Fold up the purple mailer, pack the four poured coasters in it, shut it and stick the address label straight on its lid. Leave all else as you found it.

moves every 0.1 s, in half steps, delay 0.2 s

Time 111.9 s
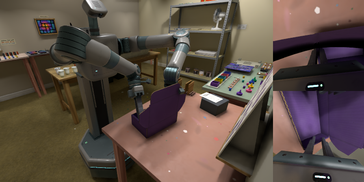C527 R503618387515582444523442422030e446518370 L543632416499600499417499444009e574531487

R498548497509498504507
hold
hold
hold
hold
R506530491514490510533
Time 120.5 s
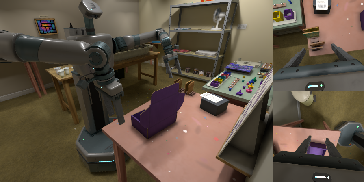C527 R476591365511599508435501576065e386517368 L574601508529591470428500430117e551532613

hold
hold
hold
hold
hold
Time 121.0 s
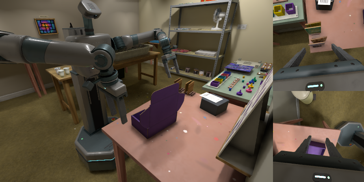C527 R478593365510599509434500575065e386517368 L574602509529591471429500430117e550532614

hold
hold
hold
hold
L509508496
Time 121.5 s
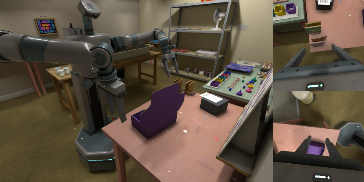C527 R478593365510599509434500575065e386517368 L574602509529591471429500430117e550532614

L519522489
L529538482499500498500
L532548478
L525548479e519516469
L519542484
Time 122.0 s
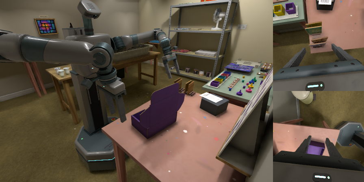C527 R477593366510599509434500575065e386517368 L577606507530591470429500430117e552532611

L510528489
hold
hold
hold
hold
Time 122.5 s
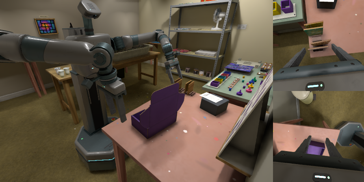C527 R477593366510599509434500575065e386517368 L581613504530591470429500430117e554535608

L498496501500500500460
L498496501500500500460
L498498501500500500460
L498498501500500500490
L498498501500500500490
L498498501500500500490
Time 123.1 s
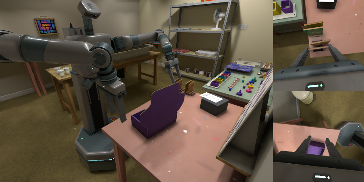C527 R477593366510599509434500575065e386517368 L581613504530591470429500430089e554535608

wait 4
L498476501
L498450501
L498408501
L494378496
L476370472503504501500
L452386441504508505500e518428431
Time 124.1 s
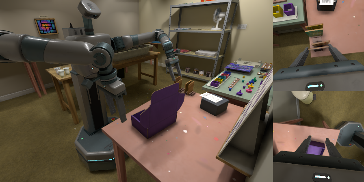C527 R477593366510599509434500575065e386517368 L581604505530591470429500430089e553532609

L428428404508510507500
L410466381511512510500
L400494368513514509500
L397504363511514510500e528442325
L397506363511512510500e516448320
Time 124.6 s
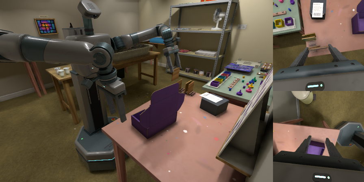C527 R477593366510599509434500575065e386517368 L569587489524593473425501434089e559518588

L401506361509512509500e504456318
L403506360509510509500e495470317
L405506357506508508500e483476320
L409504355505504506500
L411504354504502505500
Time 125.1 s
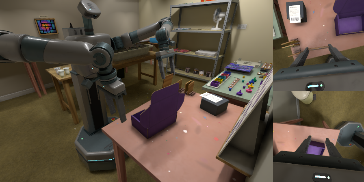C527 R477593365510599509434500575065e386517368 L549588459516597480420501440089e560508550

L413504355504500503500
L415504354504500503500e443506334
L415506354504500503500e434514339
L419508357502500504500e427520346
L426530373502500504500e431534364
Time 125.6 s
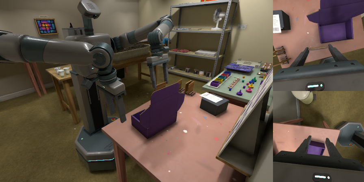C527 R477593365510599509434500575065e386517368 L531590429512598484419501441089e549507515

L442556397
L464586438
L484602470
L497596495
L501576502
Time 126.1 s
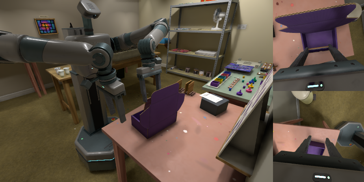C527 R477593365510599509434500575065e386517368 L517600406511598486419501441089e539516493

L503550501
L505534496
L516524483499500498500
L526524470496500497500
L532534460494500496500
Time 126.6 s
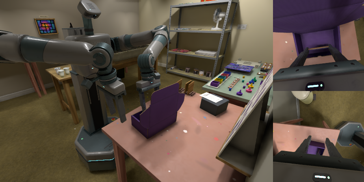C527 R477593365510599509434500575065e386517368 L518614404511598486419500441089e539524491

L535546457493500494500
L532558460493500494500
L526566470493500494500
L517568481493500494500
L514560487493500494500e491536486
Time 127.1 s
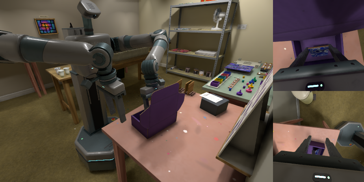C527 R477593365510599509434500575065e386517368 L525623395513598482419500441090e537532486

L506542495
hold
L501508502
hold
hold
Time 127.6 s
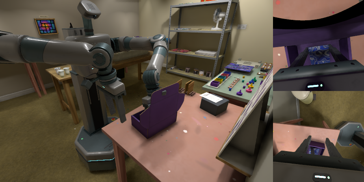C527 R477593365510599509434500575065e386517368 L526631393515597480419500441089e536536485

L499498503500500500500
hold
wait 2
L502498504500500500529
hold
hold
